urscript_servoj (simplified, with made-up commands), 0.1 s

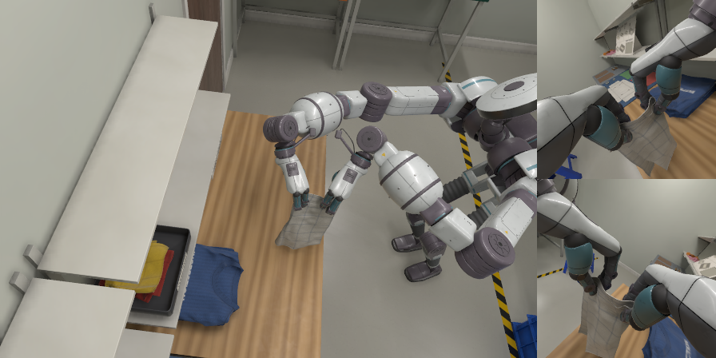R joints 136 1 -81 27 129 -86 -53, 920 121 1097, -16 14 -98, 7 99 13, 0, tips 21 50 153, 30 67 155, 6 66 153. L joints 141 34 -87 99 59 -110 111, 835 148 1097, 22 0 -98, -58 -80 -13, 0, tips 20 -51 152, 30 -68 155, 6 -67 154. Torso joints 292. Base. Camera 1257 766 2194, -19 -55 -81, -97 23 7
right: servoj([2.3801, 0.0197, -1.4200, 0.4756, 2.2516, -1.4988, -0.9209])
right: rq_move(255)
right: set_thumb([0.021, 0.050, 0.153])
right: set_index([0.030, 0.067, 0.155])
right: set_middle([0.006, 0.066, 0.153])
left: servoj([2.4615, 0.5984, -1.5124, 1.7310, 1.0238, -1.9214, 1.9329])
left: rq_move(255)
left: set_thumb([0.020, -0.051, 0.152])
left: set_index([0.030, -0.068, 0.155])
left: set_middle([0.006, -0.067, 0.154])
set_torso([0.292])
set_base([0.000, 0.000, 0.0000])

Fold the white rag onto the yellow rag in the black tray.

right: servoj([2.3588, 0.1098, -1.4271, 0.6213, 2.2460, -1.4630, -0.8822])
right: set_thumb([0.024, 0.072, 0.143])
right: set_index([0.029, 0.049, 0.148])
right: set_middle([0.007, 0.061, 0.151])
left: servoj([2.5057, 0.5696, -1.5930, 1.7488, 1.0763, -1.8937, 2.0095])
left: set_thumb([0.023, -0.071, 0.145])
left: set_index([0.029, -0.053, 0.149])
left: set_middle([0.006, -0.061, 0.151])
set_base([0.000, 0.000, -0.0001])
